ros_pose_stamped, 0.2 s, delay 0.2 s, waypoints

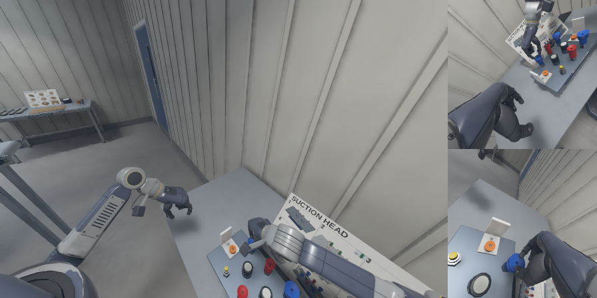R 433 -13 161, 0 1 -100, 87 50 1, 9, tips 15 29 124, 15 62 125, 6 44 72, -10 40 65, -21 39 59. L 417 275 241, 0 0 -100, -50 86 0, 29, tips 15 -16 124, 15 -77 125, 6 -44 74, -10 -40 66, -21 -39 60. Base. Camera 117 24 766, 82 21 -54, 25 -97 0
right_pose: {position: {x: 0.4333, y: -0.0135, z: 0.1606}, orientation: {x: -0.502, y: -0.865, z: -0.003, w: 0.001}}
right_gripper: {position: 0.0087}
right_thumb: {thumb_x: 0.0151, thumb_y: 0.0294, thumb_z: 0.1238}
right_index: {index_x: 0.0155, index_y: 0.0622, index_z: 0.1249}
right_middle: {middle_x: 0.0065, middle_y: 0.0439, middle_z: 0.0724}
right_ring: {ring_x: -0.0098, ring_y: 0.0402, ring_z: 0.0649}
right_little: {little_x: -0.0210, little_y: 0.0392, little_z: 0.0586}
left_pose: {position: {x: 0.4174, y: 0.2749, z: 0.2411}, orientation: {x: 0.260, y: -0.966, z: 0.002, w: 0.000}}
left_gripper: {position: 0.0292}
left_thumb: {thumb_x: 0.0152, thumb_y: -0.0161, thumb_z: 0.1240}
left_index: {index_x: 0.0152, index_y: -0.0769, index_z: 0.1253}
left_middle: {middle_x: 0.0064, middle_y: -0.0438, middle_z: 0.0741}
left_ring: {ring_x: -0.0096, ring_y: -0.0402, ring_z: 0.0662}
left_little: {little_x: -0.0208, little_y: -0.0388, little_z: 0.0598}
base: {forward: 0.0000, left: 0.0000, turn_left: 0.000}

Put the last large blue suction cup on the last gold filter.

right_pose: {position: {x: 0.4333, y: -0.0135, z: 0.2606}, orientation: {x: -0.503, y: -0.864, z: -0.002, w: 0.001}}
right_gripper: {position: 0.0366}
right_thumb: {thumb_x: 0.0151, thumb_y: 0.0124, thumb_z: 0.1248}
right_index: {index_x: 0.0155, index_y: 0.0825, index_z: 0.1255}
right_middle: {middle_x: 0.0065, middle_y: 0.0439, middle_z: 0.0736}
right_ring: {ring_x: -0.0098, ring_y: 0.0402, ring_z: 0.0660}
right_little: {little_x: -0.0210, little_y: 0.0392, little_z: 0.0596}
left_pose: {position: {x: 0.4183, y: 0.2748, z: 0.2415}, orientation: {x: 0.260, y: -0.966, z: 0.002, w: 0.001}}
left_gripper: {position: 0.0293}
left_thumb: {thumb_x: 0.0153, thumb_y: -0.0161, thumb_z: 0.1240}
left_index: {index_x: 0.0154, index_y: -0.0777, index_z: 0.1251}
left_middle: {middle_x: 0.0064, middle_y: -0.0430, middle_z: 0.0737}
left_ring: {ring_x: -0.0097, ring_y: -0.0402, ring_z: 0.0663}
left_little: {little_x: -0.0206, little_y: -0.0388, little_z: 0.0599}
base: {forward: 0.0004, left: 0.0001, turn_left: 0.000}
